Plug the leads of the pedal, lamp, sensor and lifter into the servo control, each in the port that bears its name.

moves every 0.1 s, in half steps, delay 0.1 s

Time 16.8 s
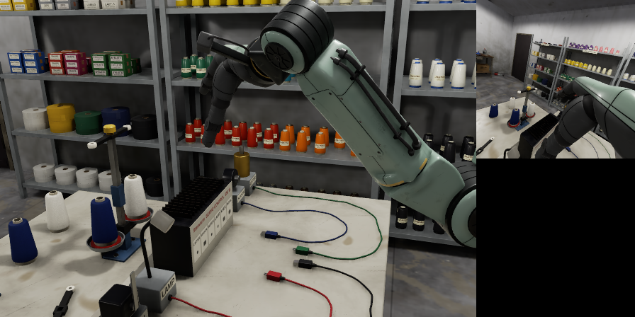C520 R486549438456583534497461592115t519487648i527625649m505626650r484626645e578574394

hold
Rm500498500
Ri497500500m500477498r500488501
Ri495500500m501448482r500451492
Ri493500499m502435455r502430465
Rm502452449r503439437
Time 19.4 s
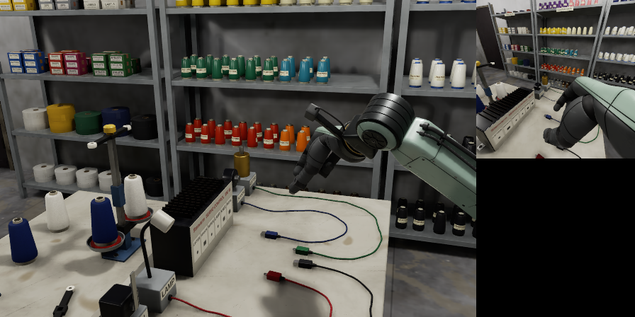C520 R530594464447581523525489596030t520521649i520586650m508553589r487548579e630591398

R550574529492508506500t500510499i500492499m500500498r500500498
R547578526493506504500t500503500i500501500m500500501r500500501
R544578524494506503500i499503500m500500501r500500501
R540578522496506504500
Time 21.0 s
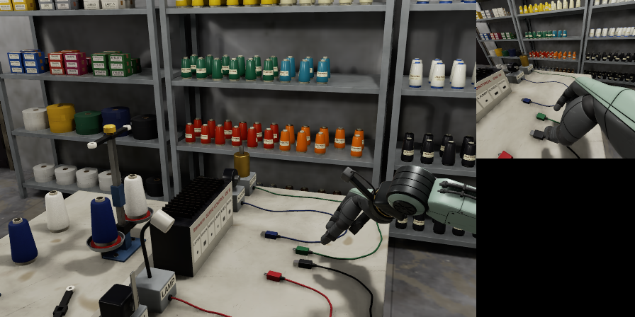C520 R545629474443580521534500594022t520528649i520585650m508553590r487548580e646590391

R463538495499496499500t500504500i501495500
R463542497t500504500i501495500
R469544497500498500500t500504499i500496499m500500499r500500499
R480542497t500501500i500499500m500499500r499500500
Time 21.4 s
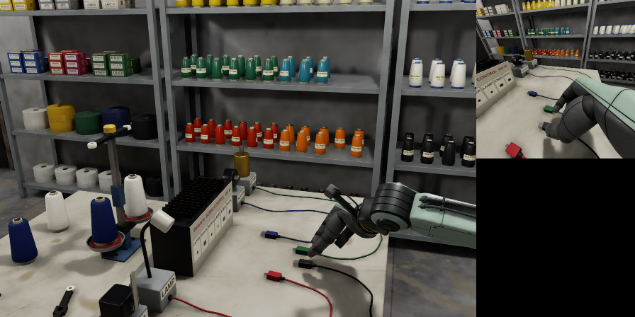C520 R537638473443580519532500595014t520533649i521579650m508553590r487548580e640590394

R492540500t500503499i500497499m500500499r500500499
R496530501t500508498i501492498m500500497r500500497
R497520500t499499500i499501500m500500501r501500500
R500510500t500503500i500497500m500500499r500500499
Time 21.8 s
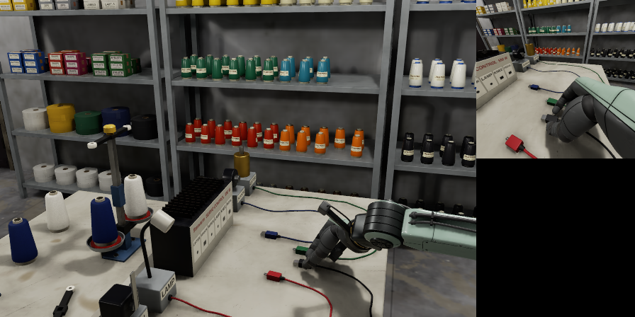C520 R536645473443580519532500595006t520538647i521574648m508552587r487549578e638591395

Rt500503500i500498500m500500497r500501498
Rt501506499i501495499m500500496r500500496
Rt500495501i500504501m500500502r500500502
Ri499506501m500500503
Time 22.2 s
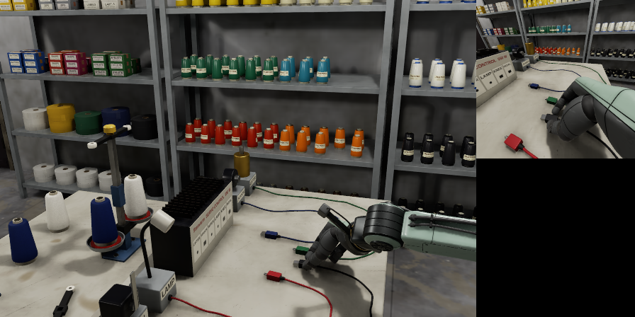C520 R536646473443580519532500595005t520539648i521574649m508552586r487549576e638591395

Rt500493501i499506501
R500502500t500497500i499502500m500500502
R500504500
R499506501t500501500
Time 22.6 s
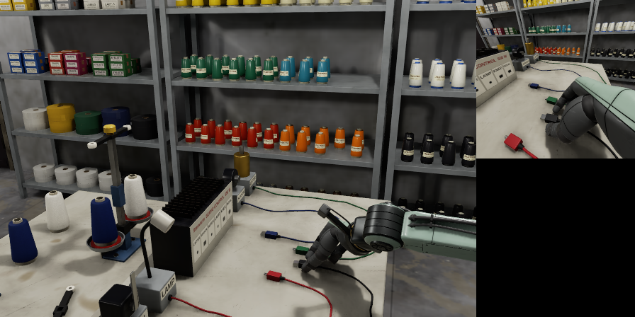C520 R536646473443580519532500595014t520533648i520579650m508552589r487549579e638591395

R500506500
R500506500
R500508500
R500500500t498500500
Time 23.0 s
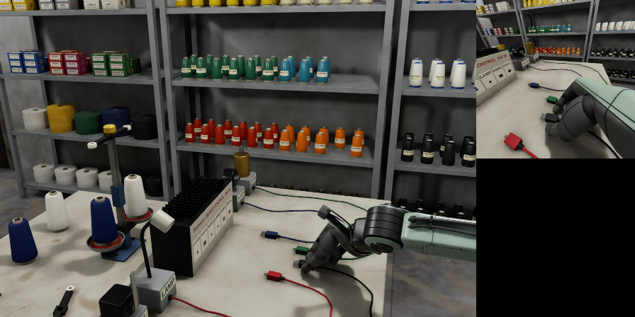C520 R536647473443580519532500595013t521534649i520579650m508552590r487549579e638591395

hold
hold
hold
hold
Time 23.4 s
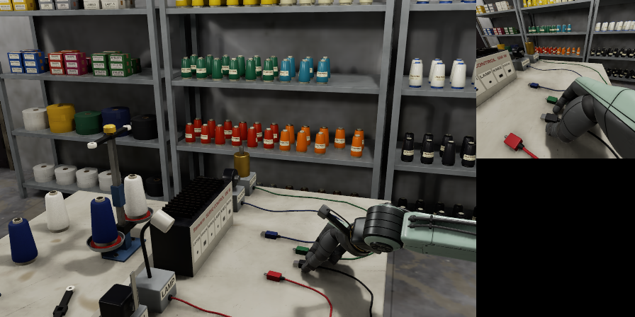C520 R536646474443580519532500595013t520534649i520579650m508552590r487549579e638591395

Rt498499500
Rt499501500
Rt499504500i500497500
hold
Rt499505500i500497500
Rt499504500i500496500
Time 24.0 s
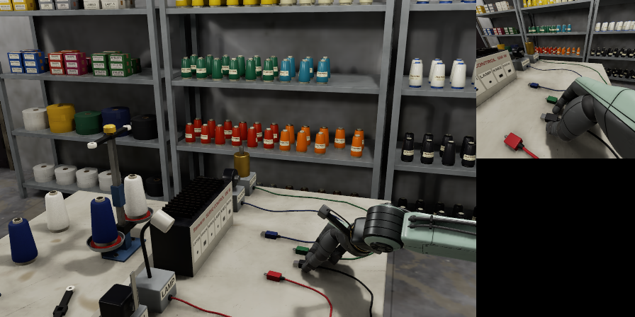C520 R536646473443580519532500595009t520537649i521577650m508552590r487549579e638591395

Rt499504500
Rt499505500i500496501
Rt499505500i500496501
Rt499504499i500497499m500500499
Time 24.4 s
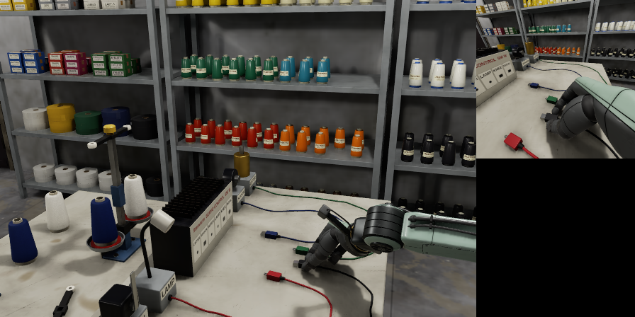C520 R536646473443580519532500595004t520540649i521574651m508552590r487549579e638591395

Rt500510496i502491496m500500497r500500497
Rt501517494i503485494m500499496
Rt501518494i503484494m500500496r500500496
Rt500511497i501489497m500500496r500500497
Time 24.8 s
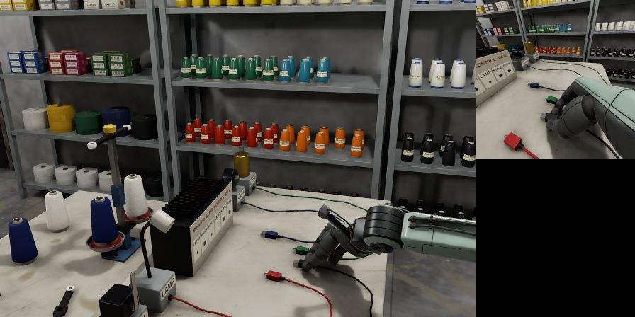C520 R536647473443580519532500595002t521541648i522573650m508552586r487549576e638591395

Rt499506498i500494498m500500496r500500497
Rm500500496r500500497
Rm500500496r500500497
Rm500500496r500501497
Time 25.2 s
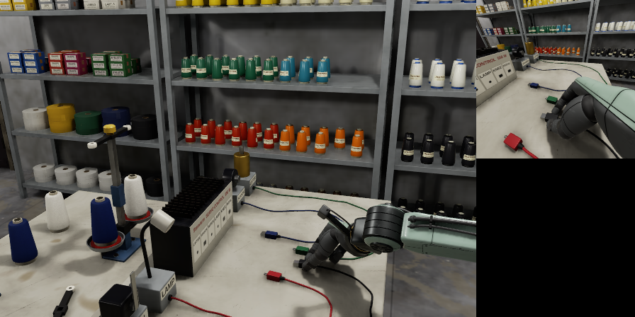C520 R536647474443580519532500595003t520541648i521573650m508552581r487549573e638591395

R500498500t500508498i501492498m500500496r500501497
R496484501i501491498r500501497
R489464506t501509498m500501498r500501497
R480446520m500501498
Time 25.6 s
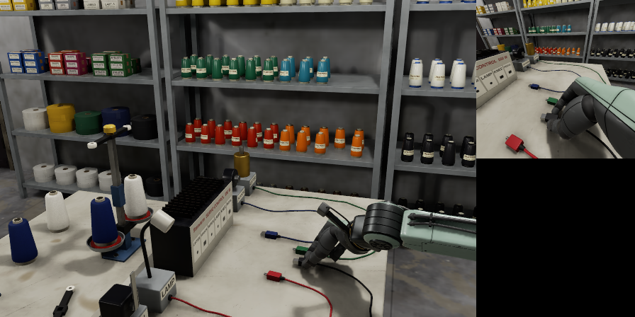C520 R535643474443580519532500595003t520541648i521573650m508553577r487550569e638591395

R471440536m500502498r499502499
R461452560500502500500i502491497m500501499
R455472577500504500500
R453488585t501510497i502489497
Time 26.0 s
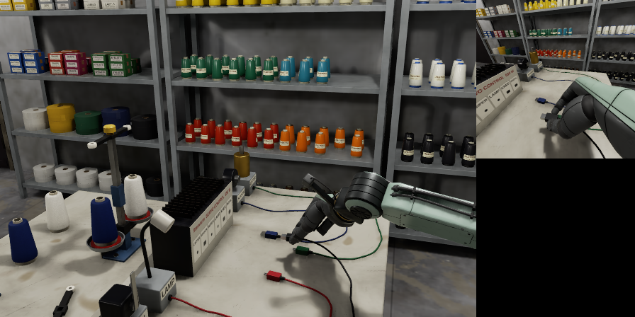C520 R527633486443580520533500594004t520541649i522573650m508554576r486552568e627590401

R454494587500504500500t501513496i501487496
R455494585t502515495i502485495
R454496584501504501500t502517494i503483494
R451502581t502519493i503481493
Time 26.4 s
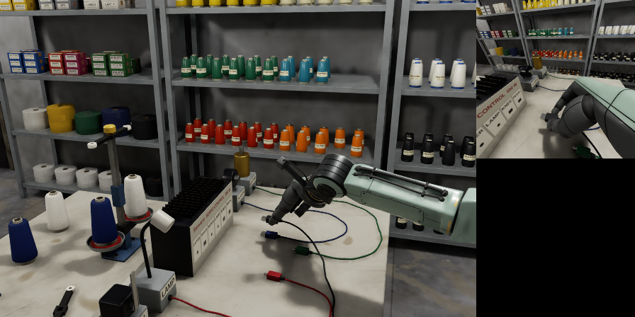C520 R516632505443580521535501594003t520541648i521573650m508554576r486552568e611586414

R447510571t502521493i503479492
R444518549501502499500
R446522526
R456516513
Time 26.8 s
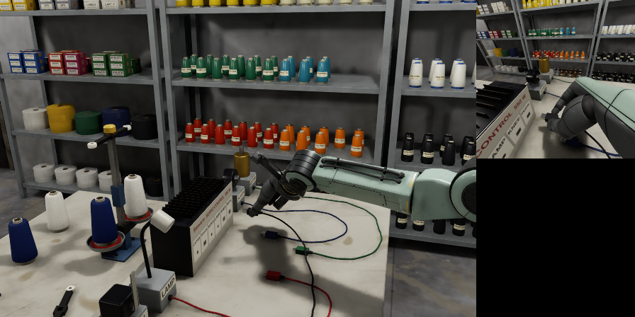C520 R505635517444580522536500593003t520542648i521573650m508554576r486552568e597579425

R469506506
R483500503
Rt502518494i503482494r500500499
Rt502511496i502488496
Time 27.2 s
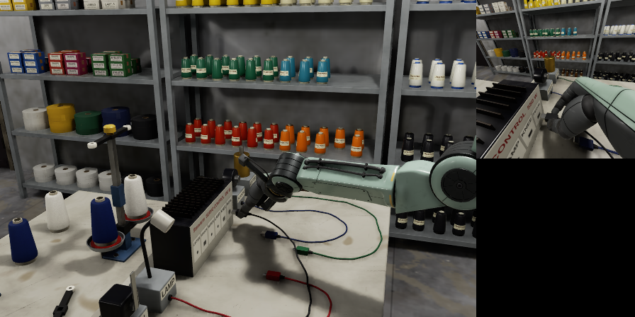C520 R500636519444580522536500593003t520542648i521573650m508554576r486552567e593576427

Rt501508497i501491497
hold
R499500501
R494500503
R492500503
R492500503
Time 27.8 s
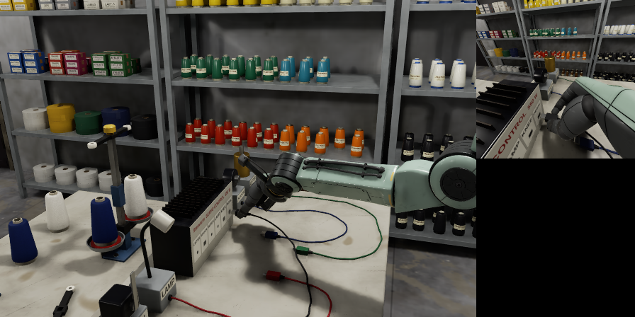C520 R499636519444580522536500593004t520540648i521573650m508554576r486552567e592576428

R490500501499502501500
R487498502496506501500
R487500502493510501500
R484500502492510503500t503512497i502489496
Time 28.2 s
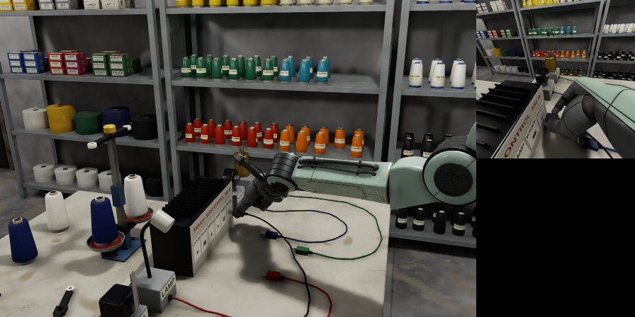C520 R498636519444580522539502592004t519541648i521573650m508554576r486552567e588573429

R479502502493510504500t503514497i502486496
R477502503493510504500t504516496i502484495
R480500503t505518495i503482494
R483500503499502501500t507519494i504479493
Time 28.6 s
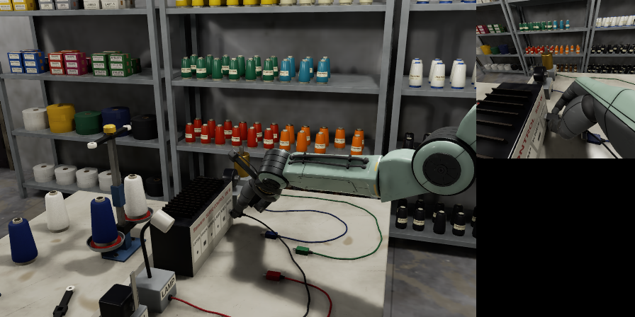C520 R496636520444580522547508588002t517542648i521574650m508554576r486552567e585570431

Rt507520493i504478492
hold
hold
R480500503497502503500t508523492i504474490r500500501
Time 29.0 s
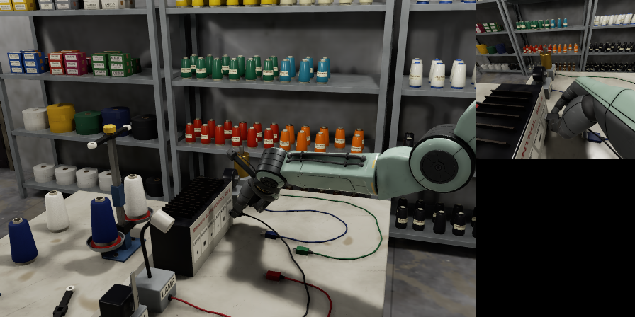C520 R496636520445580523547508588002t518543648i521574650m508554576r486552567e584570431

R477500503497504503500t509527489i506470487
R477500503497502503500t506529488i506470487
hold
Ri506469487
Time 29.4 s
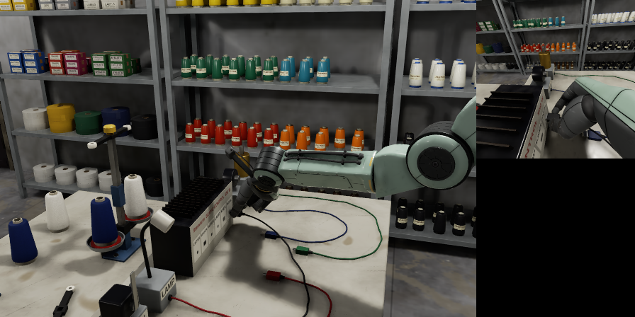C520 R495636520445580522550510586001t516544647i521574650m508554576r486552568e583569432

hold
R480502503
R477500503499500501500
R473500504497504503500
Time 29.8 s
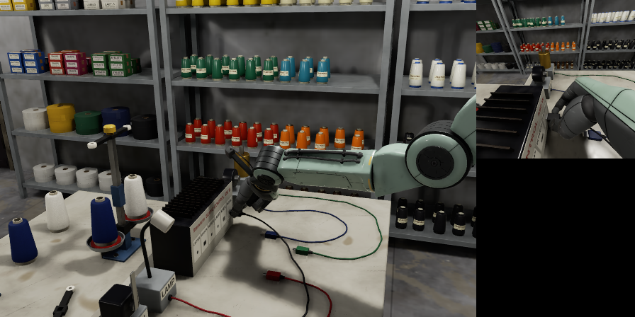C520 R495636520445580522550511586001t515544647i521574650m508554576r486552568e582568432

hold
hold
hold
R487502502506488500500t507525490i505471488r500500499
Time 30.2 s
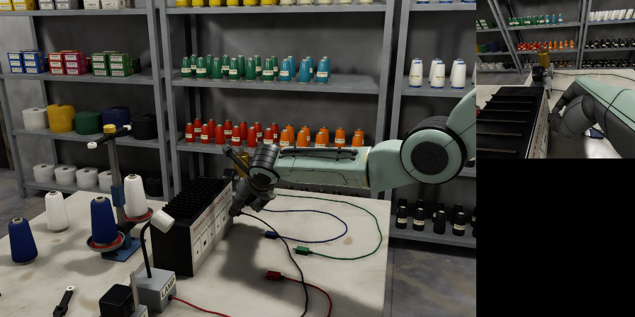C520 R494636520445580523552512584001t515544647i521574650m508554576r486552568e581567433

R494502500511480497500t507518494i504478493
R497500500514478497500t505513496i500484495
R499496501513480498500t501509497i493488495
R500500500507488499500t502507498i498489496
